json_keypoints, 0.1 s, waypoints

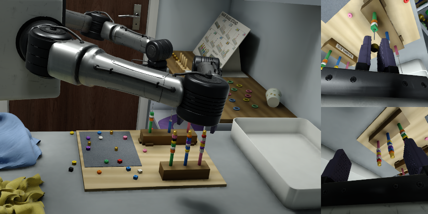R 491 -199 247, 0 0 -100, -70 71 0, 94. L 492 128 200, 0 0 -100, 82 57 0, 15. Base. Camera -179 -1295 831, 41 82 -39, 91 -40 11
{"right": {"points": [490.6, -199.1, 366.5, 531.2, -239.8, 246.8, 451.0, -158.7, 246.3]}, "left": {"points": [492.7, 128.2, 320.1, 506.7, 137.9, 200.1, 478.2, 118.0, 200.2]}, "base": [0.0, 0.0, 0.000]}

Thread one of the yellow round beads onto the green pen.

{"right": {"points": [490.0, -198.5, 366.9, 530.7, -239.2, 247.2, 450.5, -158.2, 246.6]}, "left": {"points": [491.7, 128.4, 312.1, 503.1, 136.3, 192.1, 479.7, 119.9, 192.1]}}
